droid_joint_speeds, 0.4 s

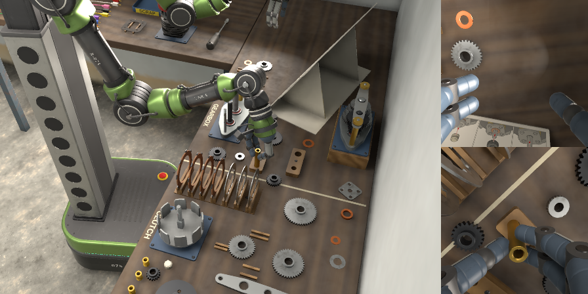R joints 3 14 101 -26 -90 -138, 569 -283 895, -5 6 -100, -63 77 8, 5, tips 0 -12 145, 12 9 146, -12 11 146. L joints 4 26 97 -35 -99 -132, 619 316 978, 0 0 -100, 42 91 0, 67, tips 0 43 145, 12 -42 147, -12 -42 147. Torso joints 624. Base. Camera 548 -1189 1863, -7 69 -72, 100 9 -1

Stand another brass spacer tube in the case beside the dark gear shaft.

[-0.02, 0.08, 0.21, 0.01, -0.25, -0.15, 1.00, 0.000, 0.000, 0.000, 0.000, 0.000, 0.000, 0.000, -0.003, -0.001, 0.00, 0.00, 0.00, 0.00, 0.00, 0.00, 0.47, 0.000, 0.000, 0.000, 0.000, 0.000, 0.000, 0.000, 0.000, 0.000, 0.000, 0.000, 0.000, 0.000]
